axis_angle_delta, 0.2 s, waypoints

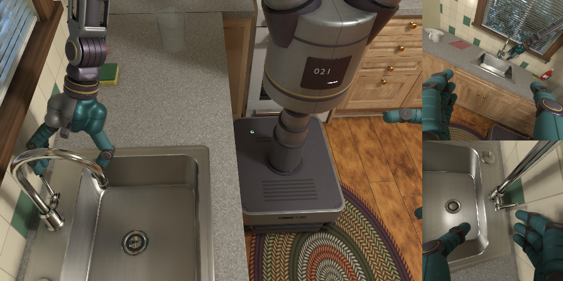R 497 -821 291, 36 -31 -88, -12 -95 28, 120, tips 0 -76 232, 37 72 234, 0 72 234, -37 72 234. L 635 50 456, 9 -95 -29, -91 -20 37, 202, tips 0 120 232, 37 -117 234, 0 -117 234, -37 -117 234. Camera 1088 -443 1162, -61 3 -80, 4 100 0

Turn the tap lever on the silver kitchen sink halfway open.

right position: 2.4 -1.0 -0.9; rotation: -0.95 -0.31 -0.01 0.6; gripper: 12.0
left position: 0.0 0.1 0.0; rotation: -0.85 0.38 -0.37 0.2
